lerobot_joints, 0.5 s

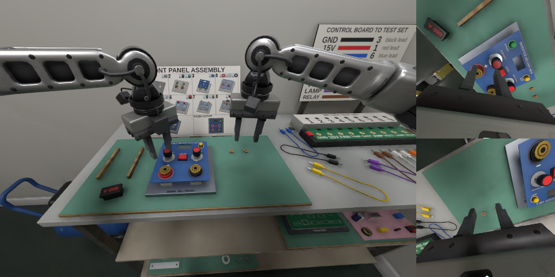R joints 100 34 -85 96 -80 100 -108, 449 -130 134, 0 -1 -100, 15 99 -1, 44. L joints 112 34 -101 103 -72 88 113, 420 114 119, 0 0 -100, 71 -70 0, 37. Torso joints 328. Base. Camera 127 -4 375, 80 -4 -60, -4 -100 0
{"right_j1.pos": 100.4, "right_j2.pos": 34.0, "right_j3.pos": -84.8, "right_j4.pos": 95.6, "right_j5.pos": -80.3, "right_j6.pos": 100.3, "right_j7.pos": -108.3, "right_grip.pos": 40, "left_j1.pos": 111.6, "left_j2.pos": 34.0, "left_j3.pos": -100.6, "left_j4.pos": 103.3, "left_j5.pos": -72.4, "left_j6.pos": 87.5, "left_j7.pos": 112.6, "left_grip.pos": 34, "t1.pos": 327.8, "forward.pos": 0.0, "left.pos": 0.0, "turn_left.pos": 0.0}

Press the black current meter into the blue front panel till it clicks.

{"right_j1.pos": 100.4, "right_j2.pos": 34.0, "right_j3.pos": -84.9, "right_j4.pos": 95.7, "right_j5.pos": -80.3, "right_j6.pos": 100.3, "right_j7.pos": -108.3, "right_grip.pos": 40, "left_j1.pos": 110.3, "left_j2.pos": 46.6, "left_j3.pos": -98.4, "left_j4.pos": 113.3, "left_j5.pos": -75.0, "left_j6.pos": 90.4, "left_j7.pos": 61.3, "left_grip.pos": 38, "t1.pos": 328.2, "forward.pos": 0.0, "left.pos": 0.0, "turn_left.pos": 0.0}
